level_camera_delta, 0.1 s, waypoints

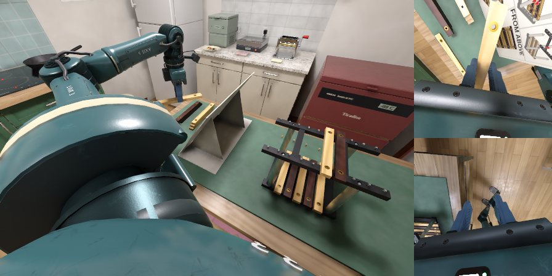R 513 245 -218, -1 100 0, -24 0 -97, 46. L -111 324 587, 0 100 1, 36 1 -93, 23. Base. Head 57 43. Camera 566, 0 68 73, 100 0 0

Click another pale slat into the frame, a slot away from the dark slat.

R500499500500499500500 L544456476499522500477 B500500500 E499500
